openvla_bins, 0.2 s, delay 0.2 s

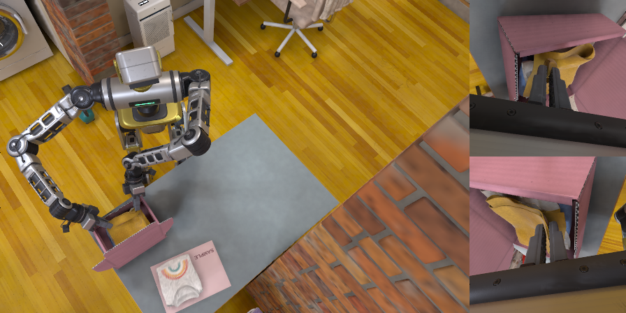R -505 272 1461, 59 41 70, -54 -44 72, 7. L -401 205 1492, -4 90 44, 53 39 -76, 6. Base. Camera 1546, 8 -42 -90

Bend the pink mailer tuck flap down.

128 128 128 128 128 128 30 128 128 128 128 128 128 30 128 128 128
